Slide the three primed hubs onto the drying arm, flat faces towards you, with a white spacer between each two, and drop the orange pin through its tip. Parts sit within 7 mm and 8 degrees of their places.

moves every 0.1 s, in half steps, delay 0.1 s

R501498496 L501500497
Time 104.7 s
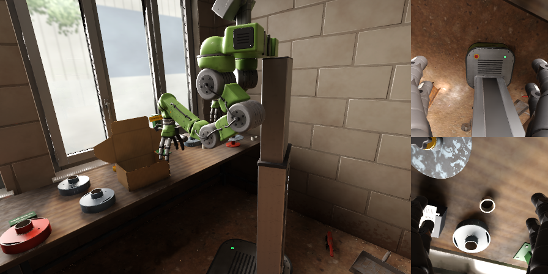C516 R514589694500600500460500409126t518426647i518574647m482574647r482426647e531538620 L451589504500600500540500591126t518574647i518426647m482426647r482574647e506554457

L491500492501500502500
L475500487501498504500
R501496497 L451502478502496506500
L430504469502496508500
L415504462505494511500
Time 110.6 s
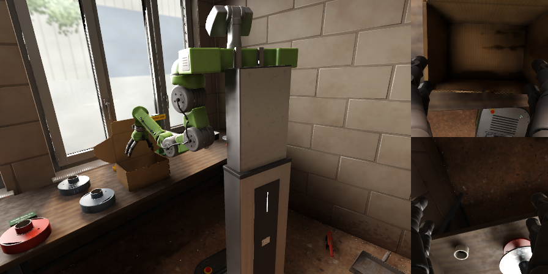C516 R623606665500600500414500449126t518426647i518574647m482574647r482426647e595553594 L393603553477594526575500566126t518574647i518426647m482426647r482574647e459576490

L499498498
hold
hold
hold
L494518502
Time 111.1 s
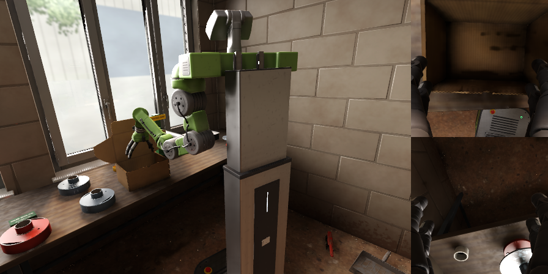C516 R623607665500600500414500449126t518426647i518574647m482574647r482426647e595555594 L393604553477594526575500566126t518574647i518426647m482426647r482574647e459578491

L489538505
L484560509
L481574512500502500500
L480578510
L480574508
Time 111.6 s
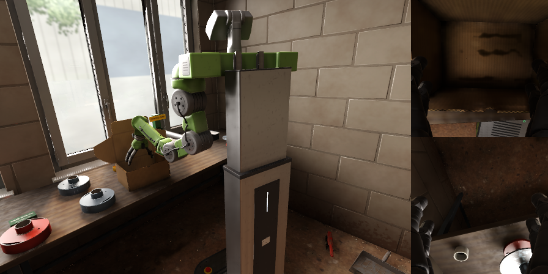C516 R623607665500600500414500449126t518426647i518574647m482574647r482426647e595555594 L390616556478594525575500566126t518574647i518426647m482426647r482574647e458582491

L480562502
L479546492
L480530481
L482518474
L481506472
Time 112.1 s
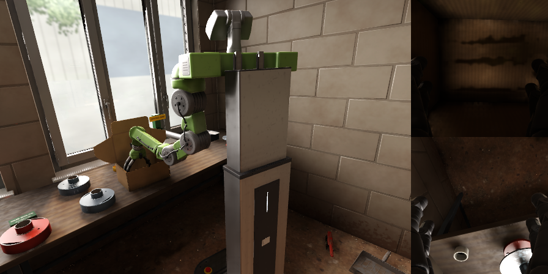C516 R623607665500600500414500449126t518426647i518574647m482574647r482426647e595555594 L384631555478594525576500566126t518574647i518426647m482426647r482574647e456586491

L483502474
L483500472
L485500471
L486498475
L487498479
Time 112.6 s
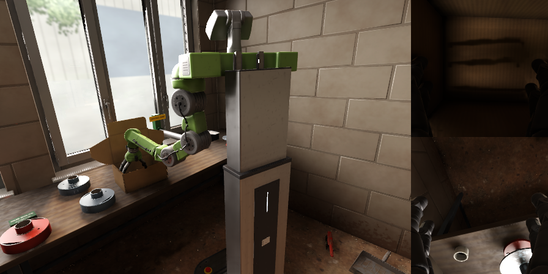C516 R623607665500600500414500449126t518426647i518574647m482574647r482426647e595555594 L380632549478594526576500565126t518574647i518427647m482427647r482574647e456586489

hold
hold
L499500498
hold
L501496497t500497500i500502500m500502500r500497500
L504482501t500492500i500508500m500508500r500491500
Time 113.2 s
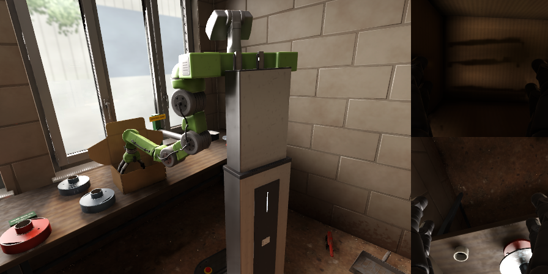C516 R623607665500600500414500449126t518426647i518574647m482574647r482426647e595555594 L378632546478594526576500566126t518574647i518427647m482426647r482574647e455586488

L508462506t500488500i500511500m500512500r500488500
L513442502t500490500i500511500m500511500r500489500
L515426495t500492500i500510500m500510500r500489500
L509422482501494496500t500494500i500510500m500511500r500489500
L499428469500486492500t500495500i500510500m500511500r500489500
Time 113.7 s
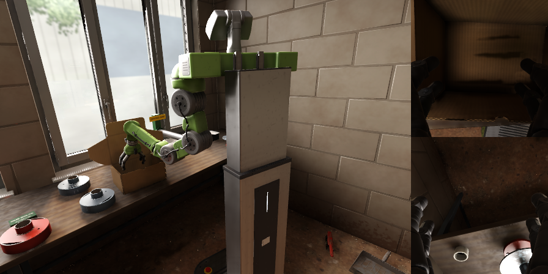C516 R623607665500600500414500449126t518426647i518574647m482574647r482426647e595555594 L381620547477594526575500566103t518560647i518441647m482441647r482558647e456583489

R499496496 L482456455500476487500t500494500i500510500m500511500r500489500
L466482450500468485500t500493500i500510500m500510500r500490500
L459494448497466484500t500492500i500504500m500504500r500496500
L459496448497466484500t500492500i500504500m500504500r500497500
L459496448498464486500t500503500i500501500m500501500
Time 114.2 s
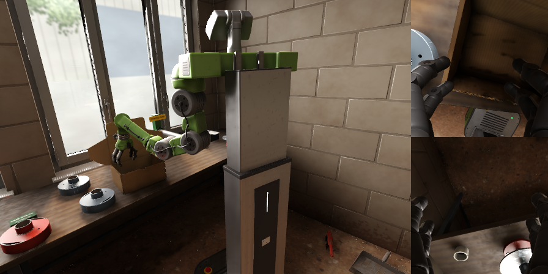C516 R623607665500600500414500449126t518426647i518574647m482574647r482426647e595555594 L375610535483596520556493583077t518548647i518455647m482456647r482543647e449577488

L461496447498464488500t500495500i500516498m500516498r500484498
L461496447496466489500t500500499i500501500m500501500r500499500
L461496447496466489500t500496500i500499500m500498500
L459496450496464489500t500497499
L459496448495464489500t500497500
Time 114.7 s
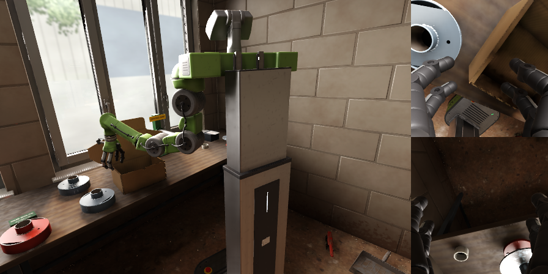C516 R623607665500600500414500449126t518426647i518574647m482574647r482426647e595555594 L364609522489599513525490596069t518544647i518460647m482460647r482540647e440572487

L461496447495464489500t500498500
L461496449493466492500
L461496449493466492500
L461496447493464492500
L461504447494464494500
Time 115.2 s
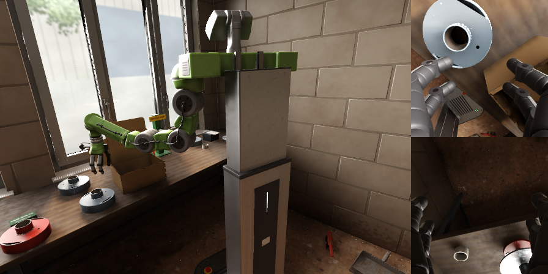C516 R623607665500600500414500449126t518426647i518574647m482574647r482426647e595555594 L354608509495600506495494600067t518542647i518459647m482459647r482541647e429566485

L462516451494466494500
L472542465494476495500
L485562479497486499500
L495560491498494501500
L499542496
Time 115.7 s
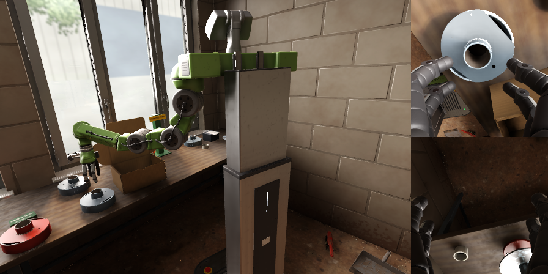C516 R623607665500600500414500449126t518426647i518574647m482574647r482426647e595555594 L346618499500600500468500595067t518542647i518459647m482459647r482541647e421565483

L502520499
L502506499
hold
hold
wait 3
L502498499
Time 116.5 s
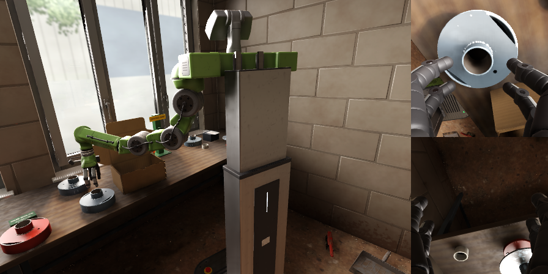C516 R623607665500600500414500449126t518426647i518574647m482574647r482426647e595555594 L346622499500600500468500595067t518542647i518459647m482459647r482541647e421568483

hold
hold
hold
L501514496
L503532495
L505546494
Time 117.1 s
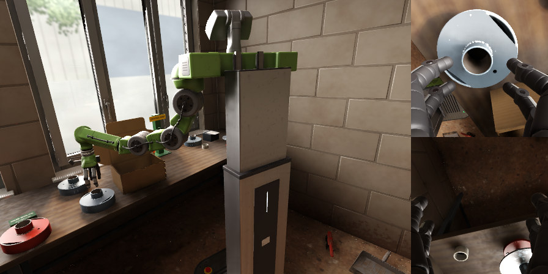C516 R623607665500600500414500449126t518426647i518574647m482574647r482426647e595555594 L346623499500600500469500595067t518542647i518459647m482459647r482541647e421568483

L502552493
L501554496
L501548497t500497500i500503500m500503500r500497500
L501538497t500496499i500506499m500506499r500494499
L501528497t500486498i500521496m500521496r500479496
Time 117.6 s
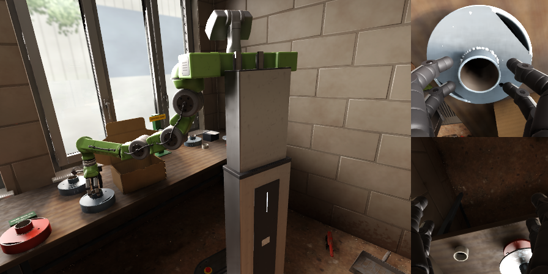C516 R623607665500600500414500449126t518426647i518574647m482574647r482426647e595555594 L346636498500600500469500595066t518541647i518459647m482459647r482541647e422573483

L501516497t500497500i500505500m500504500r500495500
Lt500503501i500495501m500495501r500505501
L499500498i500490502m500489502r500510502
Lt500497501i500502501m500503501r500498501
Lt500489500i500512500m500512500r500488500
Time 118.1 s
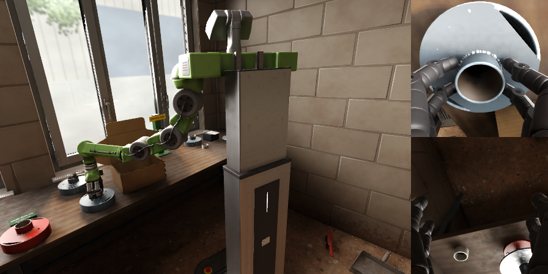C516 R623607665500600500414500449126t518426647i518574647m482574647r482426647e595555594 L347640498500600500468500595058t518537647i518463647m482464647r482536647e422574483

Lt500488500
Lt500494499i500505499m500504499r500495499
Lt500488496i500518494m500518494r500482494
Lt500476491i500536485m500536485r500464485
Lt500467485i500547475m500546475r500454475
